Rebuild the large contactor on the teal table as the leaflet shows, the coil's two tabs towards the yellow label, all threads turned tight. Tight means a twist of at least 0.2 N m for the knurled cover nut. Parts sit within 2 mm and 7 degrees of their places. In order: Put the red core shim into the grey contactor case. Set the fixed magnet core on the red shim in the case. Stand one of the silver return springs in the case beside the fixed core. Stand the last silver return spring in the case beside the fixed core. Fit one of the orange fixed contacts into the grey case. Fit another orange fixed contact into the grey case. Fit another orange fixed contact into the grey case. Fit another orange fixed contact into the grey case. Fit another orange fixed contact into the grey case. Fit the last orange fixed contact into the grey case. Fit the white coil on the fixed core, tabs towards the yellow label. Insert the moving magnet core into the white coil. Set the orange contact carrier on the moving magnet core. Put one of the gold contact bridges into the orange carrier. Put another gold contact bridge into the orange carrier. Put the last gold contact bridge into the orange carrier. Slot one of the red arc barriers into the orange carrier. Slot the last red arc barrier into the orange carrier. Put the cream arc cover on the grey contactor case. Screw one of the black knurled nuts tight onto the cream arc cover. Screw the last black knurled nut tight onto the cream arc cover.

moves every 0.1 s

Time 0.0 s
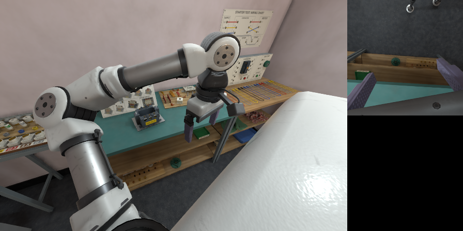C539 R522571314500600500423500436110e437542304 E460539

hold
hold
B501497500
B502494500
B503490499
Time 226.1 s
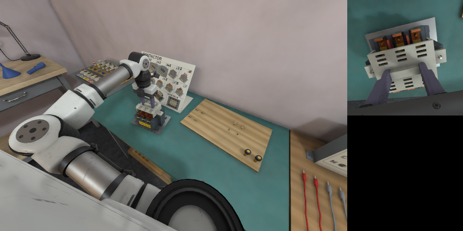C547 R466606366501600500590499457050e427560286 E520547

R500503500
R500503500
hold
hold
R500499500
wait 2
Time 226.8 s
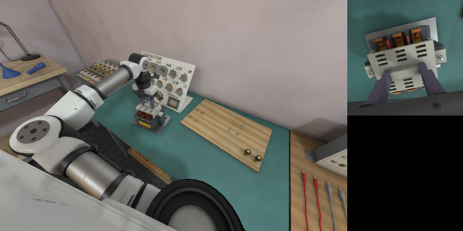C547 R466607366501600500590499457050e426560286 E520547

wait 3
R500500500500500500510
R500500500500500500504
R501496500
R502488499
R508485496
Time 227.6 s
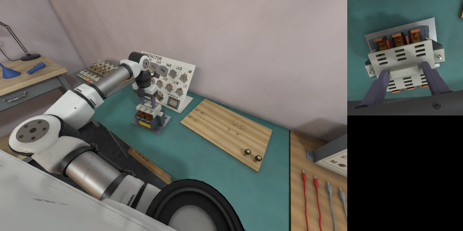C547 R466606366501600500590499457060e427559286 E520547

R518489491500499500500
R531495486500498500500
R542498481500498500500
R551500476500498500500
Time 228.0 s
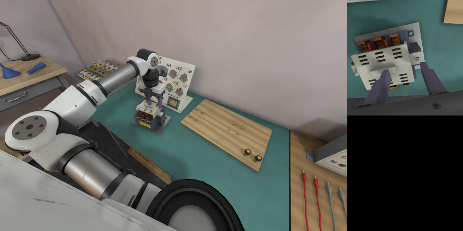C547 R478602360501600500591500459054e428556286 E520547

R557502473500498500500
R560503472500498500500
R560504471
R560504471500498499500
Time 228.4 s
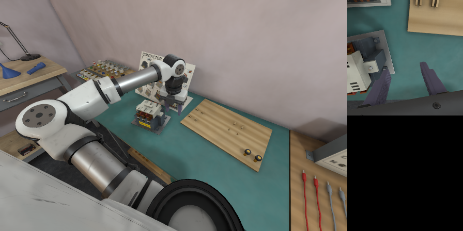C547 R503603348500600500592500462054e433552292 E520547

R560505471500498499500
R560506472499498500500
R560506472499498500500
R561507472e536496535
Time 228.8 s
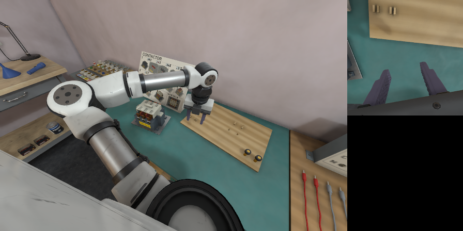C547 R525605338499600500593501464054e444547304 E520547

R560508471500498499500e540509539
R560509472e545508538
R560509472500498500500e553499534
R559510472500498500500
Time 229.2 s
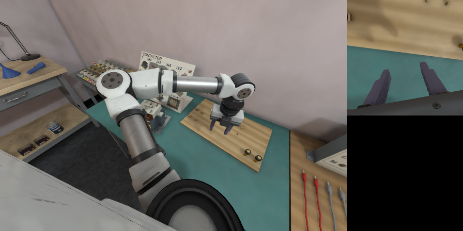C547 R554609324499600500594501467054e464548320 E520547

R557512473500498499500
R552513476500498499500e555514524
R547514478e551520521
R539516482500499500500e544514514
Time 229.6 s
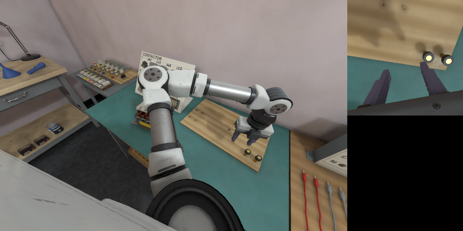C547 R576615313499600500595500469054e488552329 E520547

R530517486
R520516490500499499500
R511515495500499499500
R505511498
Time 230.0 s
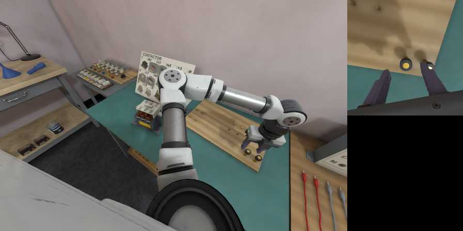C547 R586622309500600500596500471054e499554332 E520547

hold
R500501500
hold
hold
R500500500500500500483
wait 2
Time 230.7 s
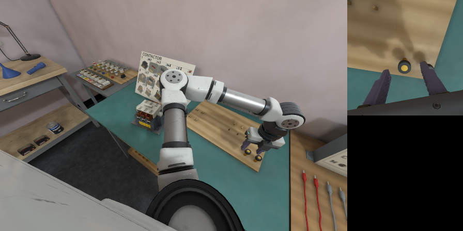C547 R586623308500600500596500471054e500555332 E520547

hold
hold
hold
hold
hold
